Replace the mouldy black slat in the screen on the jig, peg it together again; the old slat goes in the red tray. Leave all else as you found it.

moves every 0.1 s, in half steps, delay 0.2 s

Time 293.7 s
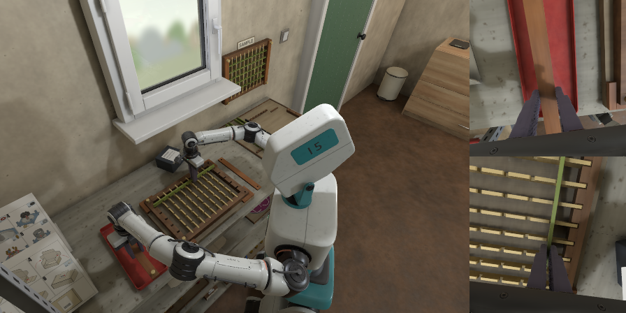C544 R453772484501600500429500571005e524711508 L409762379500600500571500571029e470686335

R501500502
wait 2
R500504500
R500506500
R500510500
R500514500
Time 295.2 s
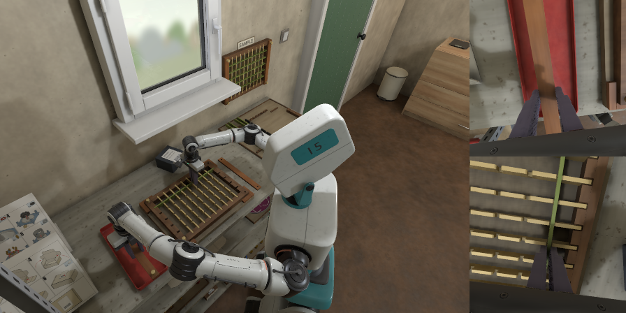C544 R453778484500600500429500571005e524714508 L409762379500600500571500571029e470686335

R500502500500500500513
hold
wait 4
R500488500
R500466500
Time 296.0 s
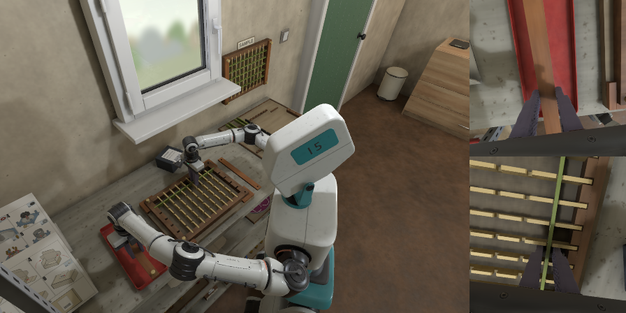C544 R453779484500600500429500571018e524714508 L409762379500600500571500571029e470686335

R510456511500506500500
R529462528500516500500
R546472548500526500500
R557482561500532500500
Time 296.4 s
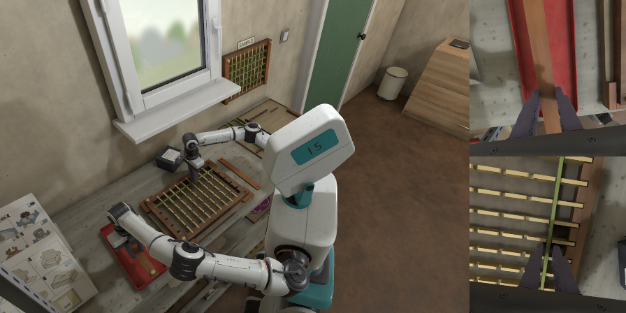C544 R454773485500600500431500572018e525712509 L409762379500600500571500571029e470686335

R563492567500534500500
R565498566500534500500
R563500567499536498500
R563500567499536498500
